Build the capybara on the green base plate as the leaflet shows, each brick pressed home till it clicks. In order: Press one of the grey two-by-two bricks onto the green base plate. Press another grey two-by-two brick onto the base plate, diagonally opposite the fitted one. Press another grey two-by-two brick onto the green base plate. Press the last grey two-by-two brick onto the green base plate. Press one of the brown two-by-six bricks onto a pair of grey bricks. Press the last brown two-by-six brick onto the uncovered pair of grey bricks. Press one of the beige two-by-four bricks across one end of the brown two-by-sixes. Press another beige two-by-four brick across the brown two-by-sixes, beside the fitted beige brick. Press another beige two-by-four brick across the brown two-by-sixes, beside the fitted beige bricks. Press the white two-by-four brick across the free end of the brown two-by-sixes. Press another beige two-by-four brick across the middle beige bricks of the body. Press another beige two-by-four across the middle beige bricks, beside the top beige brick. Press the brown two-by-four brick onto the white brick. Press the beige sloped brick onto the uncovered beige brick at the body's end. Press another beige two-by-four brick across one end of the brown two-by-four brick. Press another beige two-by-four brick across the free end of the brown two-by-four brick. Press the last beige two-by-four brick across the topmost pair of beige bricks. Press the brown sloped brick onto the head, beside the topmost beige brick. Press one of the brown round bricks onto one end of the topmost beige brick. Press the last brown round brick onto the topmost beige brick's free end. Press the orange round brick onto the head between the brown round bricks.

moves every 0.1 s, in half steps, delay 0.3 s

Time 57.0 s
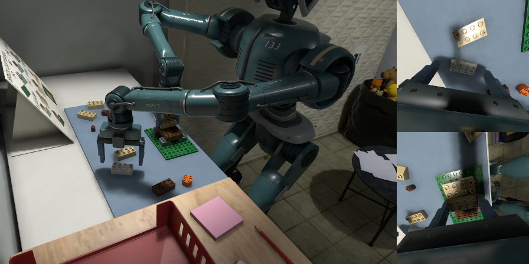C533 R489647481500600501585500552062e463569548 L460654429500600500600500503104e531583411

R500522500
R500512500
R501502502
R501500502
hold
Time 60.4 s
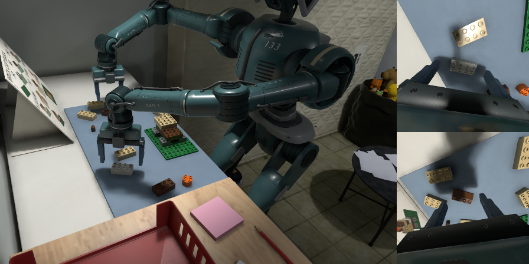C533 R427645515500600500591500541075e470571574 L460654429500600500600500503104e531583411

R474522513500502503500
R492514503
hold
hold
R500502497
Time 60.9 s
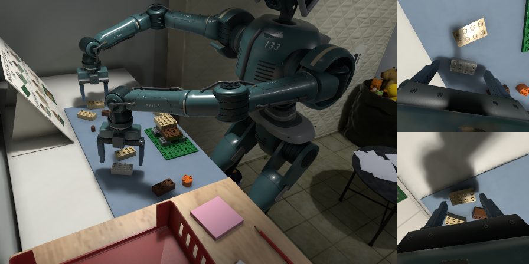C533 R412652522500600500593500538075e468575568 L460654429500600500600500503104e531583411

hold
R500500500
hold
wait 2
R500514500
R500528500
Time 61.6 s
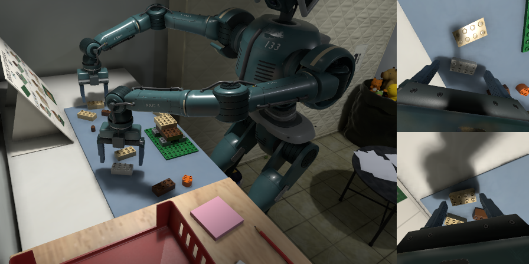C533 R412653522499600500593501538075e468575568 L460654429500600500600500503104e531583411

R500532500
R500524500
R500514500
hold
hold
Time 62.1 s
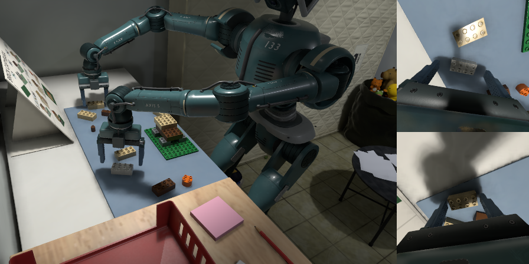C533 R412658522500600500593501538075e467577566 L460654429500600500600500503104e531583411

hold
R501500502500500500460
R501500502500500500460
R500500500500500500460
R500500500500500500460
R500500500500500500490
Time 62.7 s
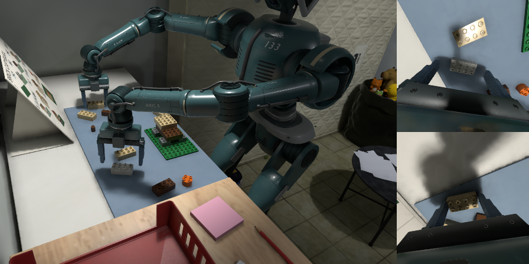C533 R412659522499600500593501538067e467578566 L460654429500600500600500503104e531583411

R500500500500500500490
R500492500500498500490
R500480500
R512464493
R532450480500498500500
R557448466500496500500
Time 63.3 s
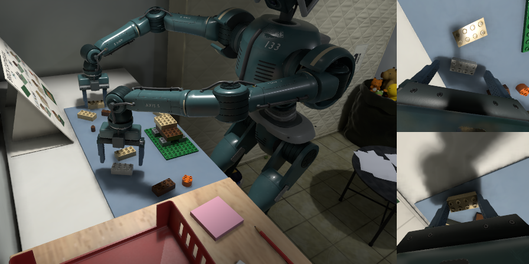C533 R412658522499600500592501539062e467578566 L460654429500600500600500503104e531583411

R580454453502496499500
R594464444500496497500e508478517
R597472442499496498500e502480503
R597476442500494500500
R600480442
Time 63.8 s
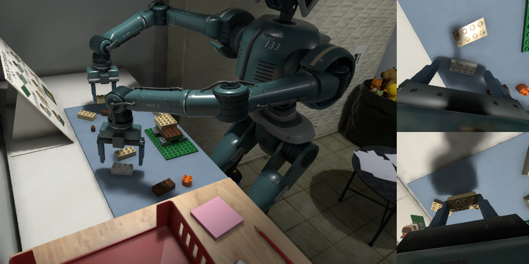C533 R426646514499600500591501541062e470572572 L460654429500600500600500503104e531583411

R598480441499496498500
R598482441499496498500
R598484441499496498500e486486460
R600486439500494500500e484484447
R600488439e483484440
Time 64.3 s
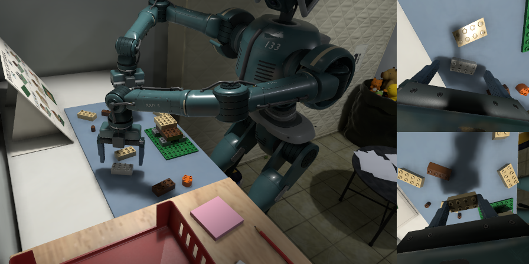C533 R450640500499600500589501545062e469568571 L460654429500600500600500503104e531583411

R598490441499496498500e485486433
R595496443500496497500
R589502448500494497500
R573510458
R549518472497496500500
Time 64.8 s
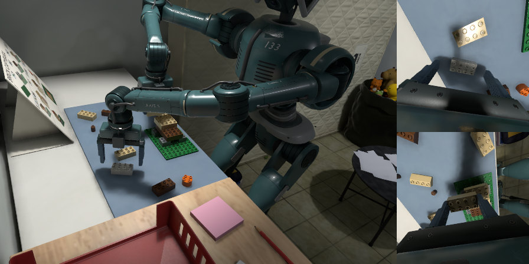C533 R479637482500600500587500549062e465564556 L460654429500600500600500503104e531583411

R526522485
R509520495
R502512499
hold
hold
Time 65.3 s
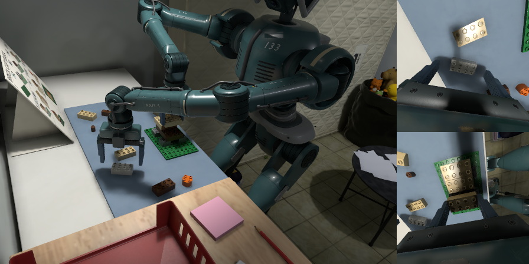C533 R494641474500600500586500552062e463566540 L460654429500600500600500503104e531583411

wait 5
R500514503503500500500 L503516500502500499471
R498524504 L503530500
R498526504 L501532502
R500520503 L500524500
R500516503 L500514500
